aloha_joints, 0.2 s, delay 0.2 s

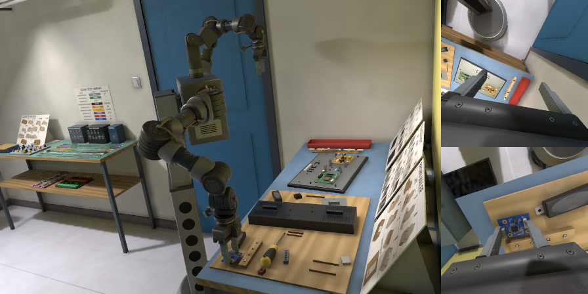R joints 93 133 -126 106 -58 -11 101, 9 -645 36, 0 0 -100, 64 77 0, 52. L joints 157 31 -130 109 -76 51 128, 430 288 510, 0 0 -100, 44 90 0, 110. Torso joints 812. Base. Camera -96 -1688 738, 11 95 -30, 98 -16 -15
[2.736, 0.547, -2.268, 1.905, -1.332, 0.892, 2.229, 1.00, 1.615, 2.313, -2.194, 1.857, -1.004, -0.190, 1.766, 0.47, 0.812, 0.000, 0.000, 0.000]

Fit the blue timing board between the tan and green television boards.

[2.727, 0.545, -2.263, 1.904, -1.331, 0.887, 2.234, 1.00, 1.503, 2.254, -1.960, 2.050, -1.154, -0.159, 1.932, 0.37, 0.814, 0.000, 0.000, 0.000]
